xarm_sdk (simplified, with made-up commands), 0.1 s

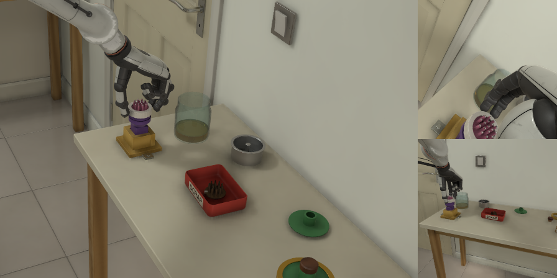R 657 18 924, -1 0 -100, 100 2 -1, 65, tips 21 23 177, 34 110 178, 9 110 178, -14 57 94, -30 55 84. Camera -93 -1206 1751, 53 66 -54, 81 -58 9
arm.set_servo_cartesian([657.0, 18.3, 924.1, -179.6, 0.0, 90.9])
arm.set_gripper_position(406)
arm.move_thumb(21.5, 23.5, 176.7)
arm.move_index(33.6, 109.8, 178.4)
arm.move_middle(8.6, 110.0, 178.0)
arm.move_ring(-14.2, 56.8, 94.0)
arm.move_little(-30.1, 55.2, 84.4)

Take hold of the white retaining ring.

arm.set_servo_cartesian([657.1, 18.2, 924.3, -179.6, -0.7, 98.4])
arm.set_gripper_position(407)
arm.move_thumb(21.4, 23.7, 176.7)
arm.move_index(33.6, 110.5, 178.4)
arm.move_ring(-14.3, 56.9, 93.4)
arm.move_little(-29.8, 55.4, 84.1)
